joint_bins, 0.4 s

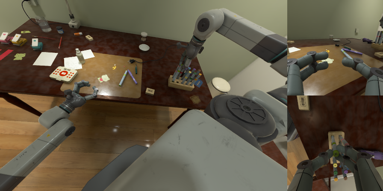R joints 87 116 -74 112 -87 87 -134, 352 -581 190, 4 -8 -100, 66 -75 9, 3, tips 0 -12 145, 12 10 146, -12 7 146. L joints 52 32 -78 102 47 8 88, 585 -117 87, 37 -93 1, -93 -37 -1, 26, tips 0 22 129, 12 -21 130, -12 -21 130. Torso joints 180. Camera 166 -53 582, 34 -43 -84, -63 -76 14

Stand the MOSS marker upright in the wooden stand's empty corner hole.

127 129 126 129 128 126 128 0 128 128 128 128 128 128 128 128 128 128 128 128 128 128 128 128 53 128 128 128 128 128 128 128 128 128 128
